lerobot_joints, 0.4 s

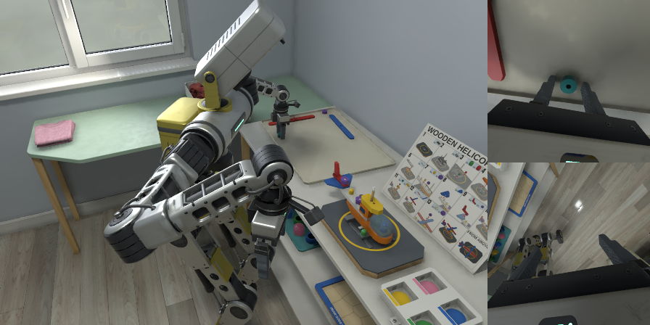R joints 136 82 -107 110 106 -114 30, 330 -399 339, 0 0 -100, 0 -100 0, 110. L joints 98 133 -122 101 79 -66 5, 85 592 20, 0 0 -100, 54 -84 0, 50. Torso joints 393. Base. Camera 476 -904 917, -30 77 -57, 94 34 -4
{"right_j1.pos": 135.8, "right_j2.pos": 82.1, "right_j3.pos": -107.3, "right_j4.pos": 110.0, "right_j5.pos": 106.1, "right_j6.pos": -114.1, "right_j7.pos": 30.4, "right_grip.pos": 100, "left_j1.pos": 97.9, "left_j2.pos": 132.6, "left_j3.pos": -121.8, "left_j4.pos": 100.8, "left_j5.pos": 79.0, "left_j6.pos": -65.9, "left_j7.pos": 4.8, "left_grip.pos": 45, "t1.pos": 392.9, "forward.pos": 0.0, "left.pos": 0.0, "turn_left.pos": 0.0}

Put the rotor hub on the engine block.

{"right_j1.pos": 135.8, "right_j2.pos": 82.1, "right_j3.pos": -107.3, "right_j4.pos": 110.0, "right_j5.pos": 106.1, "right_j6.pos": -114.1, "right_j7.pos": 30.4, "right_grip.pos": 100, "left_j1.pos": 97.9, "left_j2.pos": 132.6, "left_j3.pos": -121.8, "left_j4.pos": 100.8, "left_j5.pos": 79.0, "left_j6.pos": -65.9, "left_j7.pos": 4.8, "left_grip.pos": 0, "t1.pos": 392.9, "forward.pos": -0.1, "left.pos": 0.1, "turn_left.pos": 0.0}
